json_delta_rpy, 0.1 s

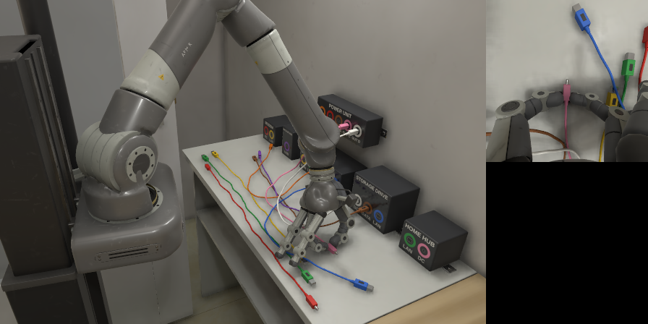R 521 -24 5, 4 -34 -94, -97 -24 4, 9, tips 0 -18 157, 30 125 157, 0 14 160, -30 125 157. Camera 123 -699 648, 22 85 -47, 97 -25 0

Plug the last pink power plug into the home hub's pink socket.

{"arm": {"grip": 0.00, "thumb": {"thumb_x": 0.0, "thumb_y": 8.2, "thumb_z": -4.5}, "index": {"index_x": 0.0, "index_y": -3.0, "index_z": 2.6}, "middle": {"middle_x": 0.0, "middle_y": -11.6, "middle_z": -7.9}, "ring": {"ring_x": 0.0, "ring_y": -3.5, "ring_z": 2.5}}}
